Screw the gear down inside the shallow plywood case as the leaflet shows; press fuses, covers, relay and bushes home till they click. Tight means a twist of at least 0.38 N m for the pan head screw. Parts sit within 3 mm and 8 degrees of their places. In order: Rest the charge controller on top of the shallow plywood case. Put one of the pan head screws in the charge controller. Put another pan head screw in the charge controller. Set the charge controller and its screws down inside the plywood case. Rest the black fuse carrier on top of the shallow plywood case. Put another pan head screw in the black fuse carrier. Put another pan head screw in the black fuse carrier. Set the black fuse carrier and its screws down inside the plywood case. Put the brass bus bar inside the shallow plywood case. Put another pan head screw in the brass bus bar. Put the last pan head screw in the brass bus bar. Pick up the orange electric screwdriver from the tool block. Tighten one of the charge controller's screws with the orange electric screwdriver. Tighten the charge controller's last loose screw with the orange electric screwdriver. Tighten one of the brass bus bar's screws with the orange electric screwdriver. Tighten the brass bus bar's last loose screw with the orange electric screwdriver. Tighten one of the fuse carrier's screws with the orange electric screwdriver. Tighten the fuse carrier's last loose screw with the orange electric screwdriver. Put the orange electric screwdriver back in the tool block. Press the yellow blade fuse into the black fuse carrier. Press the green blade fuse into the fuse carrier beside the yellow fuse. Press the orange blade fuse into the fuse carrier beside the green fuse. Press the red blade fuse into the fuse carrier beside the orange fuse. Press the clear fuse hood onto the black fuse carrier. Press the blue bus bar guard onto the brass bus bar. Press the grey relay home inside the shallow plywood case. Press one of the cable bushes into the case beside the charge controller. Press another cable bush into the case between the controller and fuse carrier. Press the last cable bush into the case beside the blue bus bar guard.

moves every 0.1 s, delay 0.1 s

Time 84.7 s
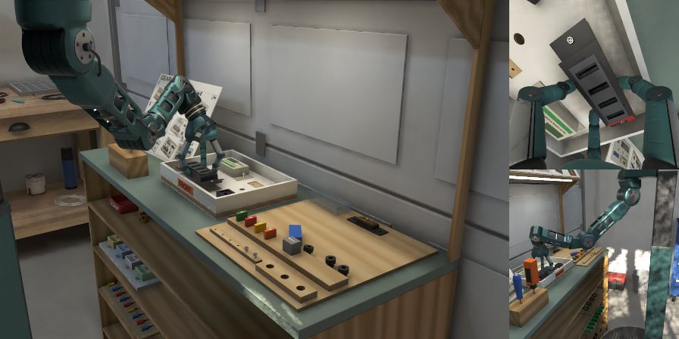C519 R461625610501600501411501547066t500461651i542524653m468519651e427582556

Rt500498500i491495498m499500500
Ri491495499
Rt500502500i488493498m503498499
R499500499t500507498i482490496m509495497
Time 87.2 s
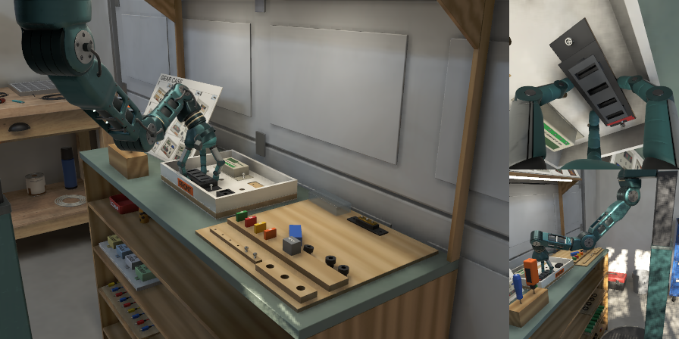C519 R461631610502600500412501547079t500452652i543525652m460523653e426583556

Ri504502500m496503500
Rt500499500i504502500
Ri504503500
R500499499
R500495499i505503501
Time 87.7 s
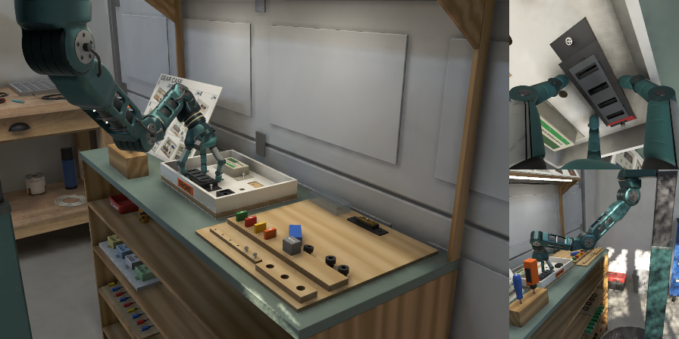C519 R461630610502600500412502547089t500447653i545526652m454527653e426583556

R499491500t500506500i495497500m505497500
R499487500500500500500t500511500i490494500m510494500
R499484500t500512500m510494500
R500482501500498501500t500512500i490494500m510494500
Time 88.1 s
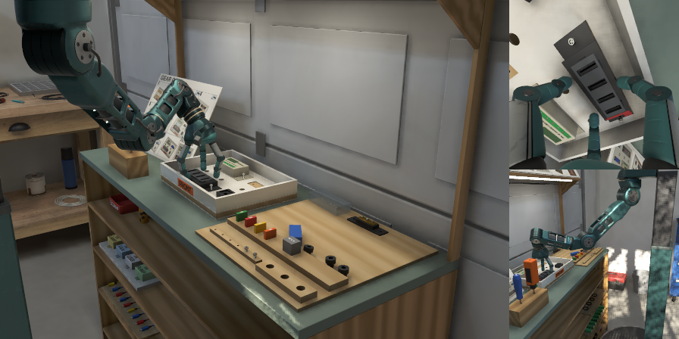C519 R461625610502600500412502547071t500457653i538522653m462522653e426582556

R500481503499495501500t500511500i490494500m510494500
R499481504499493502500t500504499i494497499m506497499
R498482505499492503500t500502500i499499500m501499500
R498483506499491503500i499500500m501500500
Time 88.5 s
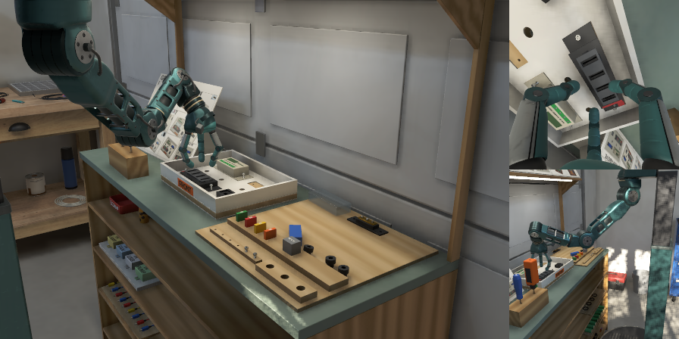C519 R460617612499600499408500538053t500465652i530517652m470518652e427580558

R498485505499492502500t500507499i492495498m508495498
R498488504499493502500t500502500i498499500m502499500
R498490504500494502500t500504499i496497499m505497499
R499493503500495502500t500498501i502501501m498501501
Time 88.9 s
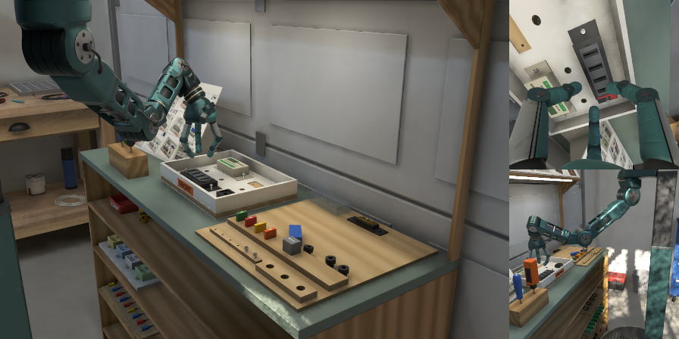C519 R459612614496600498404497528045t500469652i526515652m473515652e427577561

R500496502500497501500i502501501
R500498501
hold
hold
hold
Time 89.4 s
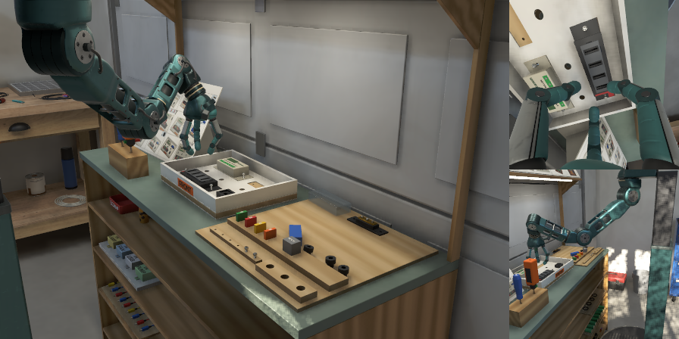C519 R459611614496600498403496525048t500468653i528516653m472516652e427576561

B500500497
B500500491
B500500484
B500500476
R501500499 B500500470
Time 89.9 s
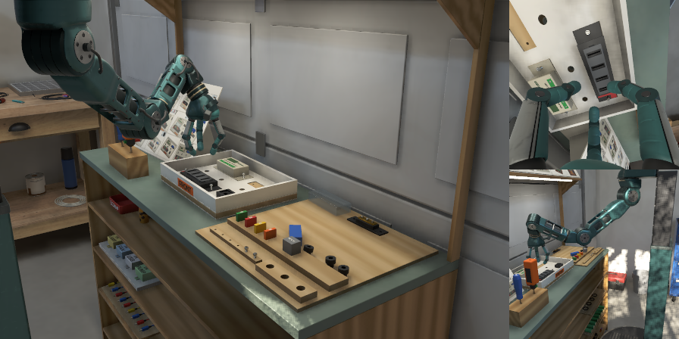C519 R463611612496600498404496529048t500468653i528516653m472516652e431576559

B500500463
R501500499 B500500458
B500500452
B500500446
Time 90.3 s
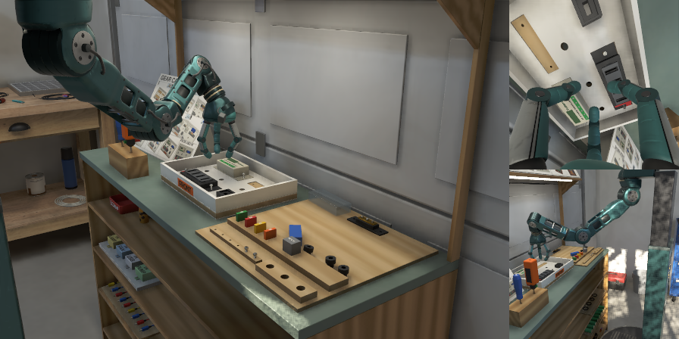C519 R478611603495600498408496539048t500468653i528516653m472516652e440577554

B500500441
B500500436
B500500432
R501500499 B500500428
